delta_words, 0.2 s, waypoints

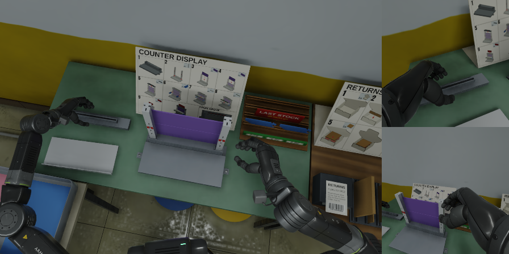R 152 811 244, -57 72 39, 24 -31 92, 18, tips 15 30 124, 21 64 126, 3 64 125, -12 65 122, -28 67 110. L -385 1085 480, 45 89 2, -11 8 -99, 58, tips 15 -10 125, 21 -84 126, 4 -83 125, -12 -84 122, -28 -86 109. Base. Camera 1163, 2 93 37, 100 -2 0

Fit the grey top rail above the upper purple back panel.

R right 50 up 3 near 26 tipnear 1 open 1t500500500i500500500m500501500r500501500l500501500 L right 2 down 7 away 11 cw 1 tipleft 1 open 1t500500500i500501500m500500500r500501500l500500500 B500500500
